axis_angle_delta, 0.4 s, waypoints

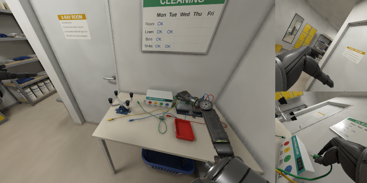R 497 -582 179, 77 -14 -63, 63 31 71, 3, tips 14 26 106, 14 46 106, 5 38 53, -8 36 47, -18 35 42. L 579 175 493, 86 -48 -18, -51 -83 -23, 81, tips 13 10 103, 18 -89 104, 3 -89 105, -11 -90 102, -24 -88 86. Base. Head -28 33. Camera 132 -43 605, 74 -39 -55, -47 -88 0

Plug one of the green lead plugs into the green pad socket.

right position: -3.1 -9.7 1.1; rotation: -0.86 0.50 -0.03 37.2; gripper: 0.0; thumb: 0.1 2.5 -0.9; index: 0.4 -2.2 -1.0; middle: 0.0 0.0 0.0; ring: 0.0 0.0 0.0; little: 0.0 0.0 0.0
left position: 0.0 0.0 0.0
head: 0.1 0.1
